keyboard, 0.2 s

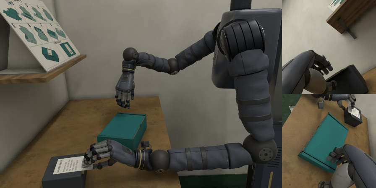R -68 358 982, 2 97 25, -30 24 -92, 57, tips 15 11 125, 21 82 126, 4 83 125, -13 84 122, -27 86 109. L -174 409 587, -91 38 -15, 37 93 6, 24, tips 15 -27 124, 21 -67 125, 4 -65 126, -13 -66 122, -28 -68 109. Base. Camera 487, -1 31 95, 100 4 0

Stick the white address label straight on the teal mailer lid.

R> x1 L> a1 x8 thumb 0 -2 0 index 0 2 0 middle 0 4 0 ring 0 3 0 little 0 3 0
